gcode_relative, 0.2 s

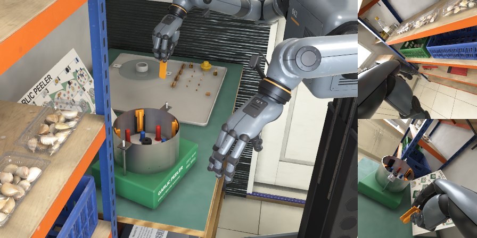R 464 -281 270, 11 9 -99, 71 69 14, 9, tips 16 35 123, 25 60 125, 6 60 124, -13 42 57. L 427 431 384, 0 0 -100, -87 -50 1, 96, tips 17 13 122, 29 -106 123, 6 -107 125, -18 -107 121. Base. Camera 690 1153 958, -16 -83 -54, -98 17 3

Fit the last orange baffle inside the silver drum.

T1 G91 G1 X14.8 Y51.5 Z13.3 A-0.2 B0.2 C7.5 S0.0
